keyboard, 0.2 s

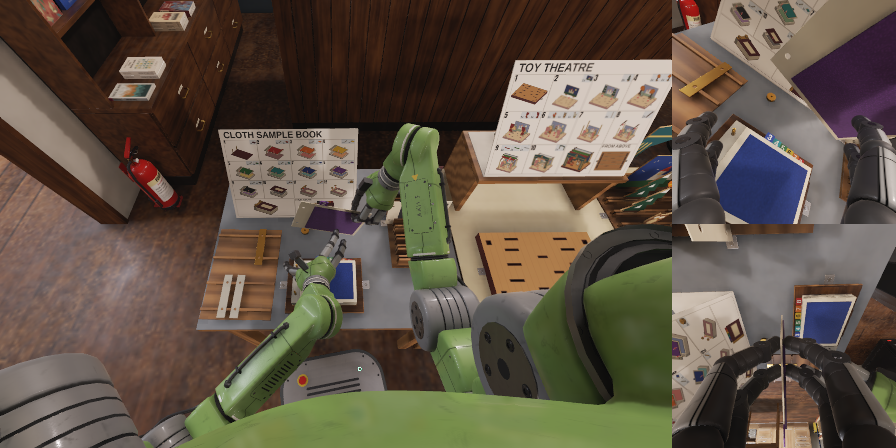R 65 625 389, -34 94 -1, 1 0 -100, 0, tips 19 -9 146, 18 7 146, -18 7 146, -18 -9 146. L -58 700 312, -9 61 79, 83 -39 40, 126, tips 18 82 143, 18 -81 143, -18 -81 143, -18 81 143. Base. Head -10 60. Camera 1651, 0 87 50, 100 0 0

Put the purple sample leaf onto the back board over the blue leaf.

L> d11 r12 w7 i10 q3 l8 x1
